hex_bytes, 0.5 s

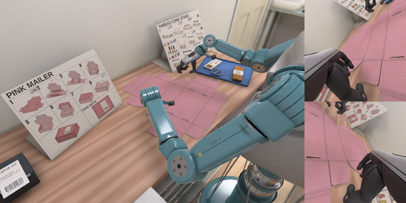R 193 656 1005, -10 99 -2, -98 -10 -19, 29, tips 16 17 107, 16 77 107, 6 44 74. L -16 656 699, -2 99 10, 18 10 -98, 29, tips 16 -16 108, 16 -76 108, 6 -44 75. Base. Camera 698, 0 65 76, 100 0 0

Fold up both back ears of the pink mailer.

8177F18CD800800800B3A8008008008008008008008008008198098C7800800800B3E800800800800800800800800800800800800
